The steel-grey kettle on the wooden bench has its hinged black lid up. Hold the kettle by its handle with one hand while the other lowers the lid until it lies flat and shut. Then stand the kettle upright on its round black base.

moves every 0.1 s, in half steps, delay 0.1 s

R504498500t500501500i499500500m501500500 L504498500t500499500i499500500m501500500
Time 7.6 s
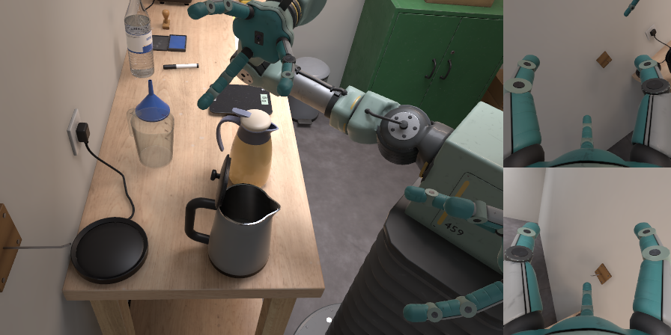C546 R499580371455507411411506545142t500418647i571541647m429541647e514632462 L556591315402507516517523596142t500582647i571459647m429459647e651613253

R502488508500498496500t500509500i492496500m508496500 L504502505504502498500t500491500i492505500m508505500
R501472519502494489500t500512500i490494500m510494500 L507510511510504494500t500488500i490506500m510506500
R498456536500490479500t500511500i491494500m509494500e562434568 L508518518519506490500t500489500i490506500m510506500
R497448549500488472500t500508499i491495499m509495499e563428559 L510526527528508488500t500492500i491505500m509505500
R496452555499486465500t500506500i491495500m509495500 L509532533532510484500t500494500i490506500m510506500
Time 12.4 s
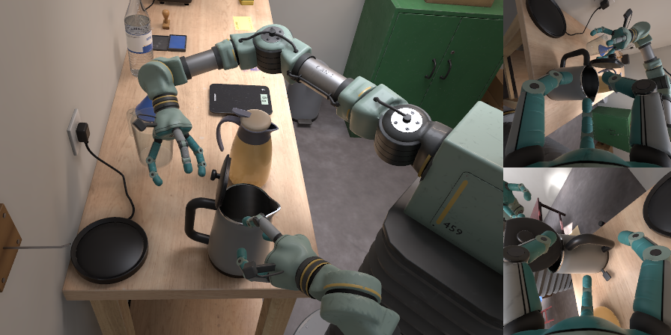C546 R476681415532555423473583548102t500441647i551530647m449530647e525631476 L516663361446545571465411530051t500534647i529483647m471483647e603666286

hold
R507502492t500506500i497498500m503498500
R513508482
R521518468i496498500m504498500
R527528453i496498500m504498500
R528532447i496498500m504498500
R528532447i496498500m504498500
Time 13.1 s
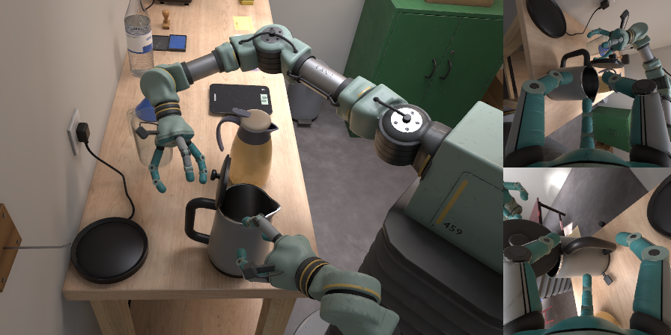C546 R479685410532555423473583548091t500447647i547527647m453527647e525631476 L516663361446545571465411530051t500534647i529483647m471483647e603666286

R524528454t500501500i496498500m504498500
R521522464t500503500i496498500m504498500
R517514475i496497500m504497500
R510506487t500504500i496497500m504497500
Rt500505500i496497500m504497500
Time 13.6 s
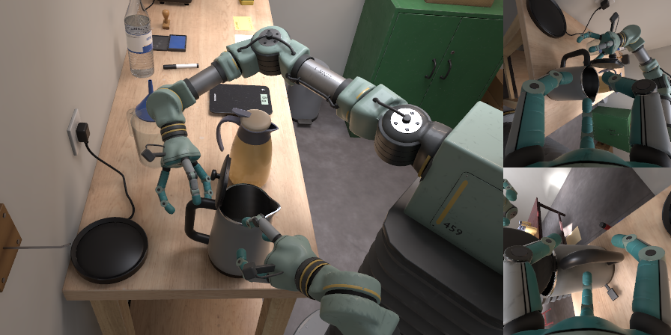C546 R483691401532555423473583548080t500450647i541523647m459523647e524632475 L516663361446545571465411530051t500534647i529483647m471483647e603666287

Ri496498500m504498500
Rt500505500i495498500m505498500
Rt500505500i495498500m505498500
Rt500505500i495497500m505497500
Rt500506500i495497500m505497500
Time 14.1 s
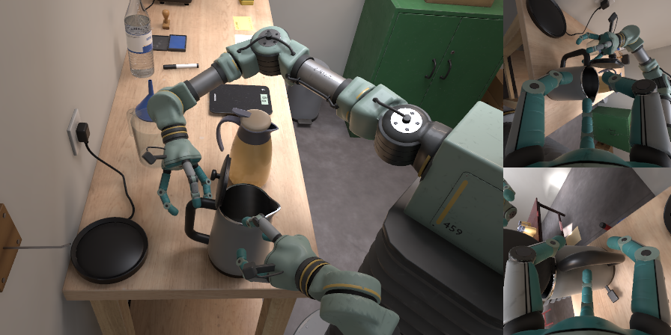C546 R483691401532555423473583548067t500457647i535521647m465521647e524632475 L516663361446545571465411530051t500534647i529483647m471483647e603666287

Rt500506500i495497500m505497500
Rt500506500i495497500m505497500
Rt500506500i495497500m505497500
Rt500506500i495497500m505497500
Rt500506500i495497500m505497500
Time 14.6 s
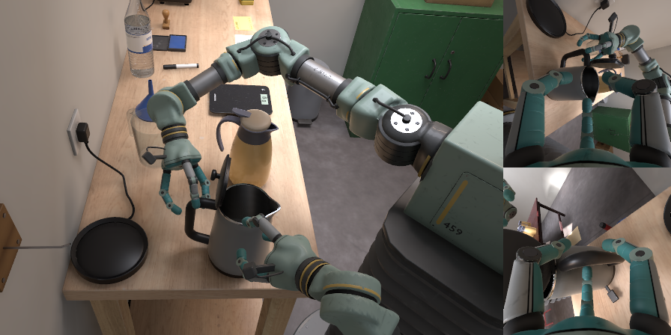C546 R483691401532555423473583548050t500466647i528516647m472516647e524632475 L516663361446545571465411530051t500534647i529483647m471483647e603666287

Rt500506500i495497500m505497500
Rt500506500i495497500m505497500
Rt500506500i495497500m505497500
Rt500506500i495497500m505497500
Rt500506500i495497500m505497500
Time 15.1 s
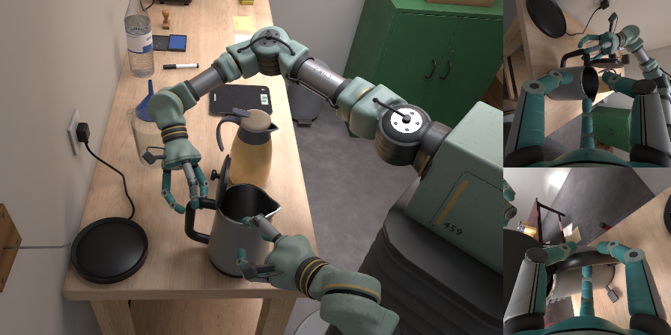C546 R483691401532555423473583548033t500475647i521512647m479512647e524632475 L516663361446545571465411530051t500534647i529483647m471483647e603666287

Rt500506500i495497500m505497500
R504496498i499499499m501499499
R502496492500496500500t500504498i494497497m506496497
R503496483500490500500t500507497i490494495m511494495
R502496473500482500500t500508495i487493494m514492493
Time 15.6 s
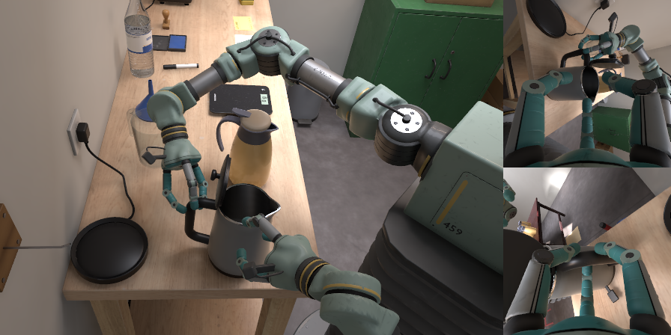C546 R483691401533555424473583548026t500481647i518510647m480511647e523633474 L516663361446545571465411530051t500534647i529483647m471483647e603666287

R503496463498474499500t500506497i490495496
R502496453497468501500i492498496m515491492
R505494447499466502500t500502499i495498497m512493494
R506492446499464502500t500502500i497498499m510494496
R509492445500462500500
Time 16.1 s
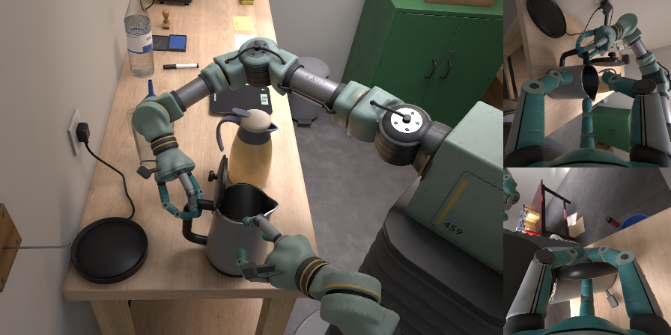C546 R484691392548555432463583541008t500488643i507505642m488508644e515637464 L516663361446545571465411530051t500534647i529483647m471483647e603666286

R514492443500460500500t500502500
R518492444500462500500t500502500i498499500m505495498 L506496501
R522492450500464500500t500502500m505494498
R520492456500470500500t500502499i498499499
R520492465500474500500t500503499i497498499m505494497
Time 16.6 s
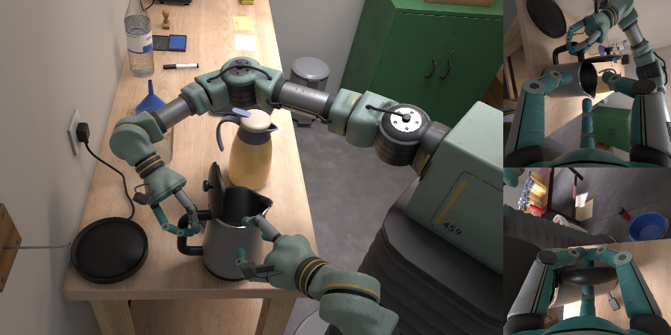C546 R487691382565555447454583530002t500490644i506503642m493508644e507642450 L516663361446545571465411530051t500534647i529483647m471483647e603666286

R518492473500482500500
R513492485502488501500
Rt500497502i503502502m497498501
hold
Ri503502502m498497501
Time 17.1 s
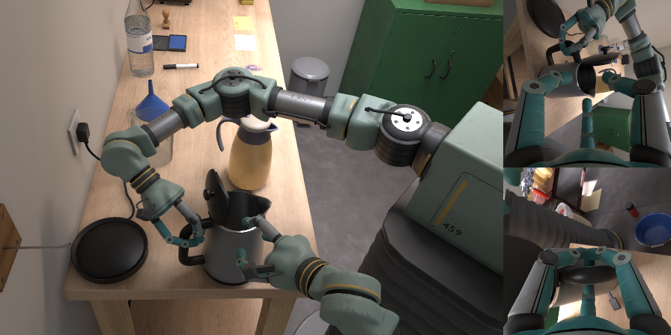C546 R489691378570555455450583524005t500489645i507504644m492509645e505642445 L516663361446545571465411530051t500534647i529483647m471483647e603666286

Rt500501499i498499499m503494498
Rt500505498i494497497m506491496
hold
Ri495497498m506492496
Rt500499500i500499500m501495498
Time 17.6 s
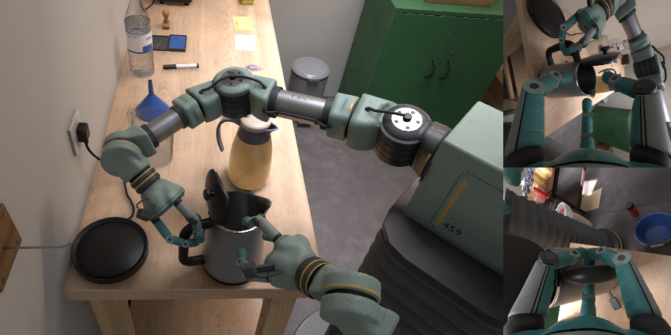C546 R489691378570555455450583524001t500492644i506504643m493509644e505642445 L516663361446545571465411530051t500534647i529483647m471483647e603666286

Rt500497501i503501501m498496500
hold
Rt500500501i500501500m501495499
Rt500504499i495498498m505492497
Rt500505498i494497497m507491496
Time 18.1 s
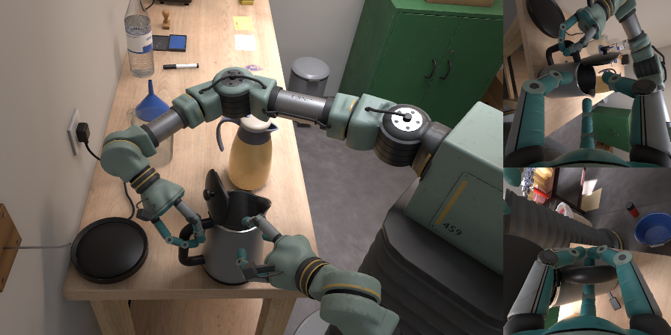C546 R489691378570555455450583524005t500489645i507504644m492509645e505642445 L516663361446545571465411530051t500534647i529483647m471483647e603666286

Ri495497497
hold
Rt500497501i503501501m498496500
hold
hold
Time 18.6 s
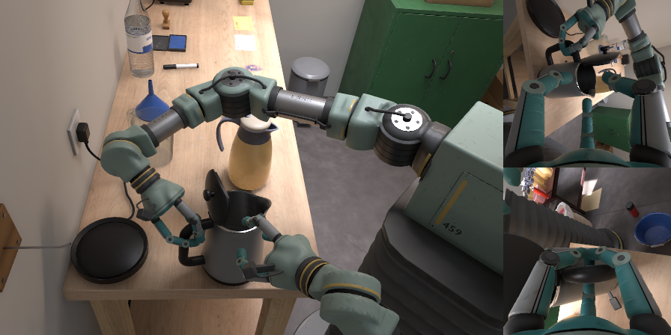C546 R489691378570555454451583524003t500490645i507504644m493509645e505642445 L516663361446545571465411530051t500534647i529483647m471483647e603666286

Rt500502499i497499499m503493497
Rt500505498i494497497m507491495
hold
Rt500503498
Rt500498500i501500500m500495499
Rt500497501i503501501m498497500
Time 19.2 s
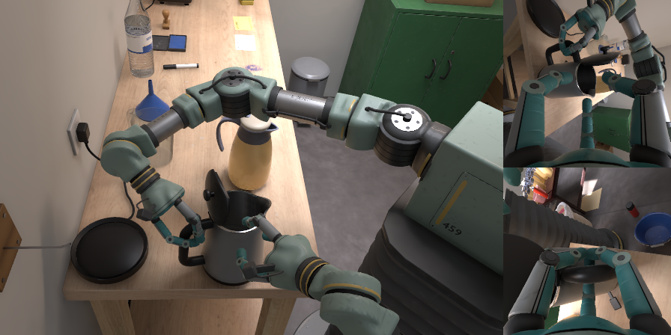C546 R489691378570555455450583524001t500492644i506503643m494508644e505642445 L516663361446545571465411530051t500534647i529483647m471483647e603666286

hold
Rt500501500i499500500m501495498
Rt500504498i494497497m506492496
Rt500505498
Ri495497497m506492496
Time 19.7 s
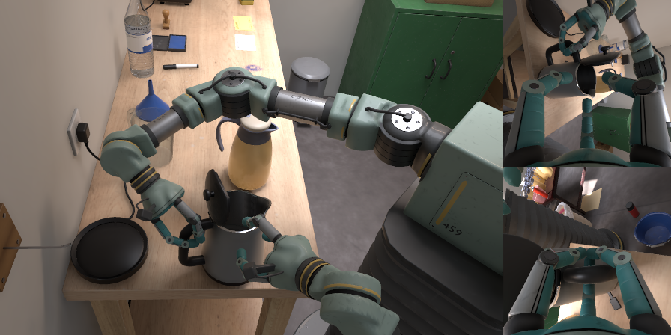C546 R489691378570555455450583524001t500492644i506503643m494508644e505642445 L516663361446545571465411530051t500534647i529483647m471483647e603666286

Rt500501500i499499499m502494498
Rt500497501i502501501m498496500
hold
Rm499496500
Rt500503499i496498498m504493497
Rt500506498i494497497m507491496
Rt500505498i494497497m507491495
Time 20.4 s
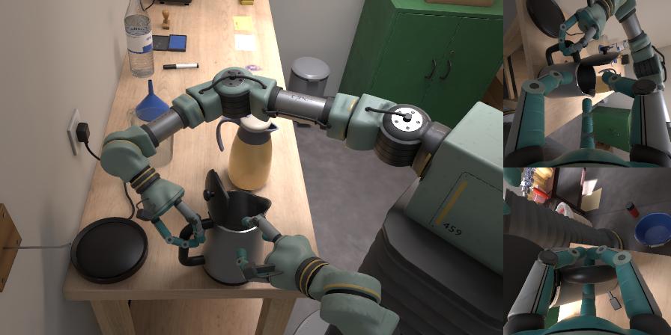C546 R489691378570555455450583524001t500492644i506503643m493509645e505642445 L516663361446545571465411530051t500534647i529483647m471483647e603666286

Ri496498498m505492496
Rt500497501i502501501m499496500
hold
Ri502501501
Rt500501500i498499500m502494498
Rt500505498i494497497m506491495
Rm507491495
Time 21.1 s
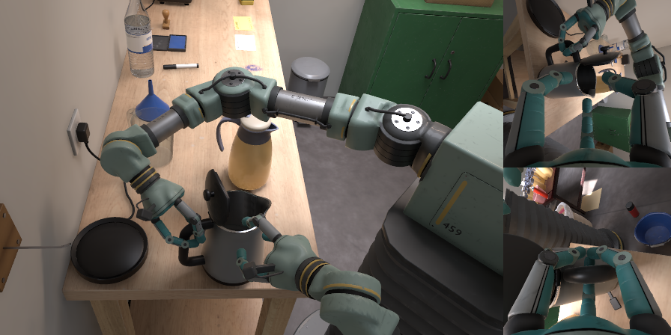C546 R489691378570555455450583524002t500491645i506504644m493509645e505642445 L516663361446545571465411530051t500534647i529483647m471483647e603666286

Rt500505498i494497497m507491495
Rt500498501i502501501m500496500
Rt500498501
hold
Rt500501499i499499499m502494498
Rt500504498i494497497m506491495
Rt500505497i493496496m508491494
Rm507491495
Rt500498501i502501501m500496500
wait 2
Rt500501500i499499500m502494498
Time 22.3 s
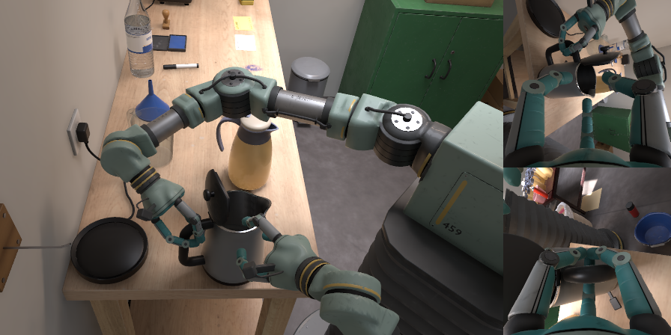C546 R489691378570555455450583524002t500491645i506504644m493509646e505642445 L516663361446545571465411530051t500534647i529483647m471483647e603666286

Rt500505498i494497497m506491495
Ri493496496m508491494
hold
Rt500498501i501500501m500495500
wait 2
Rt500501500i499499499m502494498
Rt500504498i495497497m507491495
Rt500505497i493496496m508491494
hold
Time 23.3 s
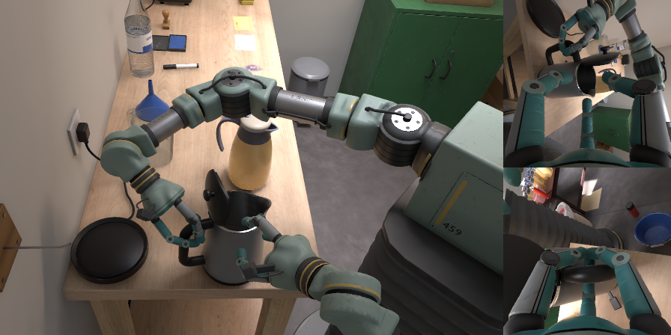C546 R489691378570555455450583524001t500492644i505503644m494508645e505642445 L516663361446545571465411530051t500534647i529483647m471483647e603666286

Rt500499500i501501500m500495499
Rt500498501
hold
Rt500501500i499499499m501494498
Rt500504498i495497497m506492496
Rt500505497i493496496m507491494
Rm507491495
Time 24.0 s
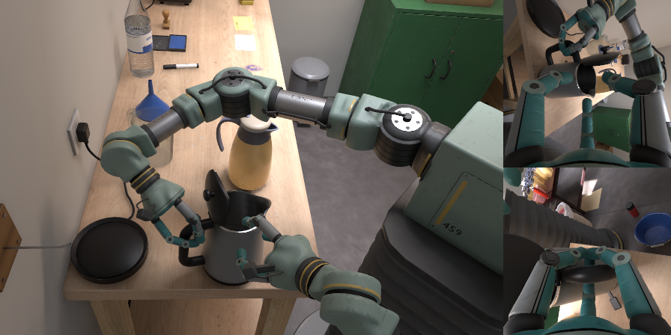C546 R489691378570555454451583524002t500491645i506504644m493509646e505642445 L516663361446545571465411530051t500534647i529483647m471483647e603666286

Rt500498501i501501501m500495500
Rm499496500
hold
Rt500502499i498499499m503493497
Rt500505497i494496496m507491494
Rt500505497m508491494
Rt500504498i495497497m506492496
Rt500498501i502501501m499496500
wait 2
Rt500501500i498499499m502494498
Rt500505498i494496497m507491496
Ri493496496m508491495
Rm507491495
